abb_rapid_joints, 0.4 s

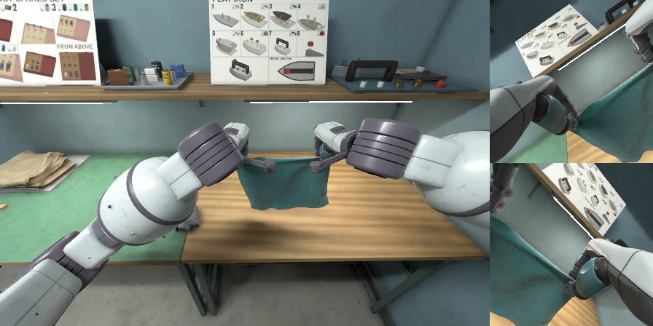R joints 98 63 -68 137 28 -83 63, 676 -230 1082, 41 -17 -90, 91 8 40, 2, tips 21 42 154, 25 66 155, 5 63 156. L joints 76 26 -46 133 10 -100 51, 675 14 1083, 44 -5 -90, -89 9 -44, 0, tips 21 -46 154, 29 -68 156, 5 -66 155. Torso joints 434. Base. Head 0 37. Camera 224 0 1402, 80 0 -60, 0 -100 0
T_ROB_R: MoveAbsJ [98.1,63.4,-67.6,136.7,27.8,-83.2,63.1], vmax, fine, tool0;
T_ROB_R: g_MoveTo 1.8;
T_ROB_R: Set_thumb [20.9,42.4,154.3];
T_ROB_R: Set_index [24.8,65.6,155.3];
T_ROB_R: Set_middle [5.3,63.5,155.7];
T_ROB_L: MoveAbsJ [75.9,26.5,-46.3,133.2,9.7,-99.6,51.3], vmax, fine, tool0;
T_ROB_L: g_MoveTo 0.2;
T_ROB_L: Set_thumb [21.3,-46.4,153.8];
T_ROB_L: Set_index [28.9,-67.7,155.5];
T_ROB_L: Set_middle [5.5,-66.4,154.9];
Set_torso [434.1];
Set_base [0.0,0.0,0.0];
Set_head [0.0,37.1];

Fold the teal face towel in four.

T_ROB_R: MoveAbsJ [98.3,63.2,-67.6,136.7,27.8,-84.0,62.8], vmax, fine, tool0;
T_ROB_R: g_MoveTo 0.0;
T_ROB_R: Set_thumb [24.2,71.6,143.8];
T_ROB_R: Set_index [28.3,46.1,147.6];
T_ROB_R: Set_middle [6.6,52.7,149.8];
T_ROB_L: MoveAbsJ [76.4,26.8,-46.9,133.1,9.7,-99.9,51.6], vmax, fine, tool0;
T_ROB_L: g_MoveTo 0.0;
T_ROB_L: Set_thumb [23.8,-72.8,143.8];
T_ROB_L: Set_index [28.7,-48.7,147.6];
T_ROB_L: Set_middle [6.3,-57.6,150.6];
Set_base [0.0,-0.1,0.0];
